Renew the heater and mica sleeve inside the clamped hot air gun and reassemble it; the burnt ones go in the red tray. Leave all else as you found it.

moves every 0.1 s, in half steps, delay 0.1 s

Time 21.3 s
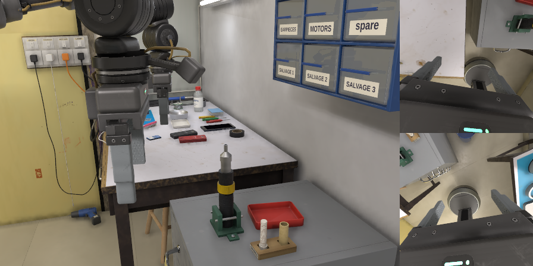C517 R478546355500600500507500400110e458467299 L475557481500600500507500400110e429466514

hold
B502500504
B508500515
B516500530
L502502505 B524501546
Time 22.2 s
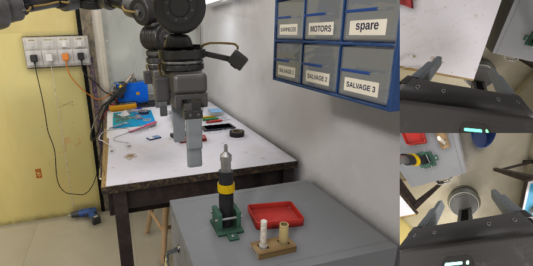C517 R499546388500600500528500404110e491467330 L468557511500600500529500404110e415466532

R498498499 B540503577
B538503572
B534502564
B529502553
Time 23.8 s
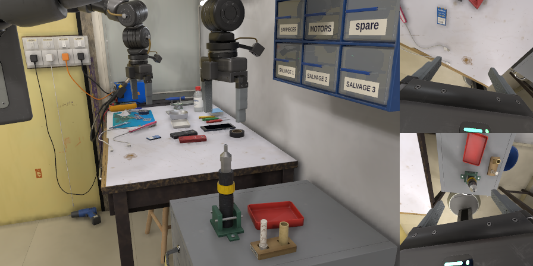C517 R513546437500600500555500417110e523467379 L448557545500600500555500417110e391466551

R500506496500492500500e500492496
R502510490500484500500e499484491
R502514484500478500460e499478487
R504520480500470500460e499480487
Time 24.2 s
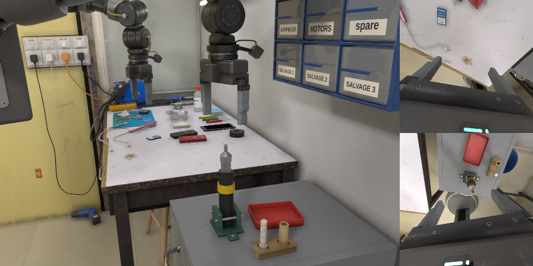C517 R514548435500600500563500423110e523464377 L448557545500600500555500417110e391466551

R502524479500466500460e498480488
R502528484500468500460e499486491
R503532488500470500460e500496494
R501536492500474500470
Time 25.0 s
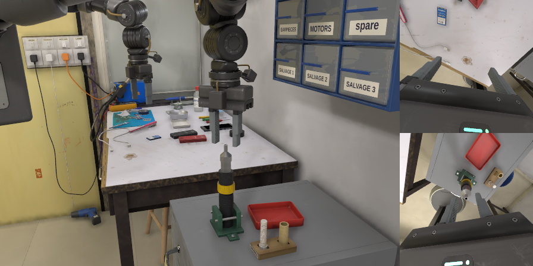C517 R514564431500600500585500448041e524468376 L448557545500600500555500417110e391466551

R500540500
R500528500
R500516500
hold
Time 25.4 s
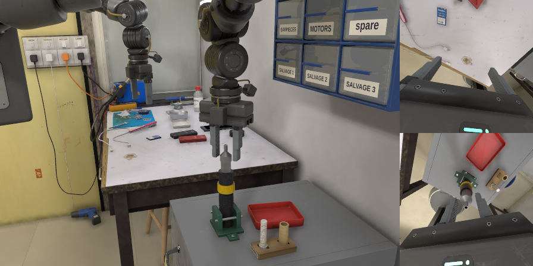C517 R514569431500600500585500448041e525473377 L448557545500600500555500417110e391466551

hold
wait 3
R500500500500500500460
hold
hold
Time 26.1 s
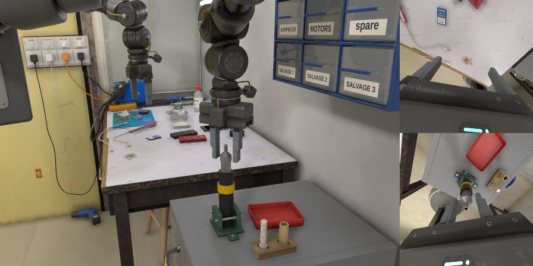C517 R514569431500600500585500448035e525473377 L448557545500600500555500417110e391466551

hold
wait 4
R498498499
R498494499
R500488500
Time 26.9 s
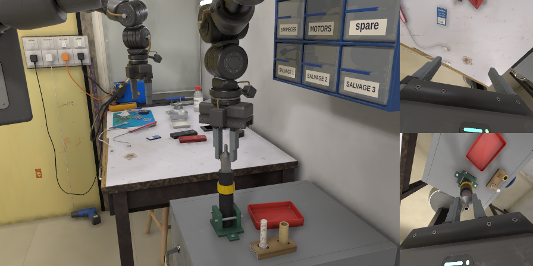C517 R514569431500600500585500448026e525473377 L448557545500600500555500417110e391466551

R500482500
R500472500
R500464500
R498464499
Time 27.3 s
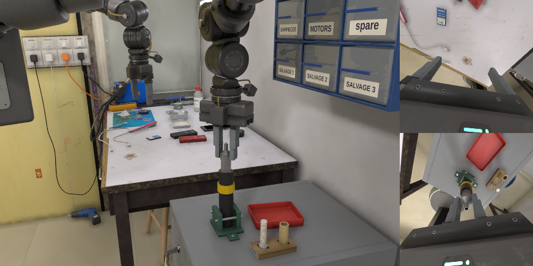C517 R514565431500600501585501448026e524471376 L448557545500600500555500417110e391466551

R497476497
R500488500
R502494501
hold
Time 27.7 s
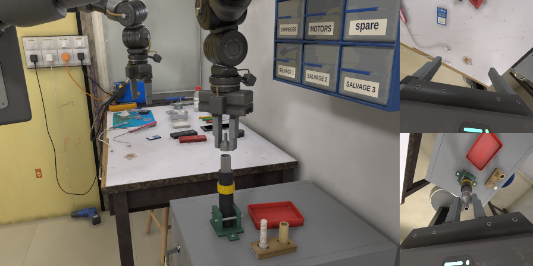C517 R514562431500600500585500448026e524468376 L448557545500600500555500417110e391466551

hold
hold
hold
hold
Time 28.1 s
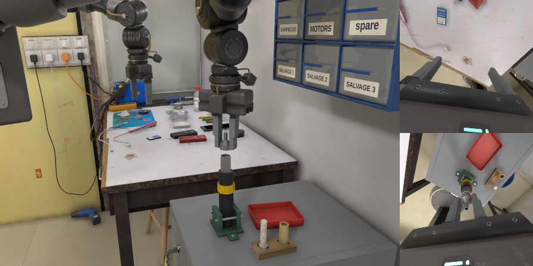C517 R514562431500600500585500448026e524468376 L448557545500600500555500417110e391466551

R500496500
R500492500e497486503
R500484504e495484507
R500480511
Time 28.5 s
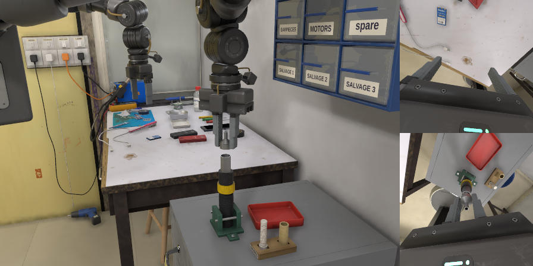C517 R514561431500600500585500448026e524466376 L448557545500600500555500417110e391466551

R500486522
R499498534
R500522549
R500544560
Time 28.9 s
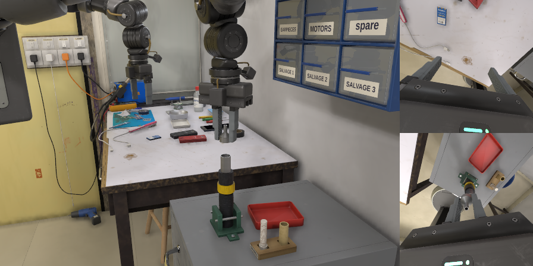C517 R514561438500600500585501448026e522467382 L448557545500600500555500417110e391466551

R500566566
R502582567
R502592561e475562570
R501596556501500498500
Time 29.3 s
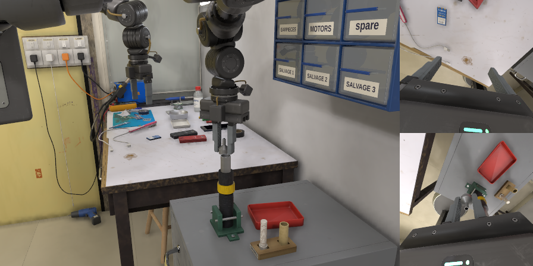C517 R514576451499600500585501448026e518479397 L448557545500600500555500417110e391466551

R501598552
R499602547
R501602537
R501596530
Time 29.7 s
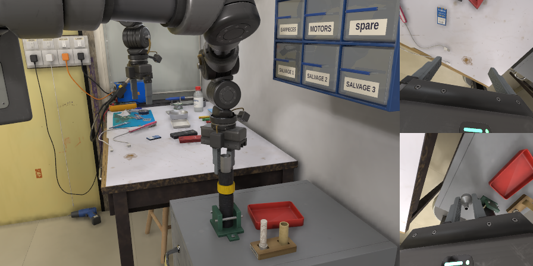C517 R514597461500600500585500448026e511495409 L448557545500600500555500417110e391466551

R502578518
R500560511
R500540504
R501522503
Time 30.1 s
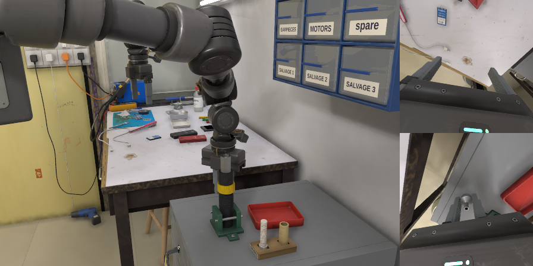C517 R515610463500600500585500448026e505505413 L448557545500600500555500417110e391466551

hold
R500502500
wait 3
R500500500
R500502500
R498506499
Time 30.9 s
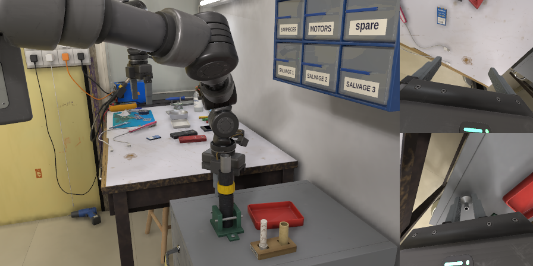C517 R515611464500600500585500448026e504507414 L448557545500600500555500417110e391466551

R498508499
R500510500
R500508500
R500506500
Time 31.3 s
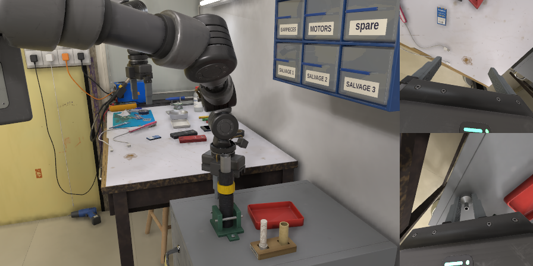C517 R514613464500600500585500448026e504508414 L448557545500600500555500417110e391466551

hold
hold
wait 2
R500502500500500500515
hold
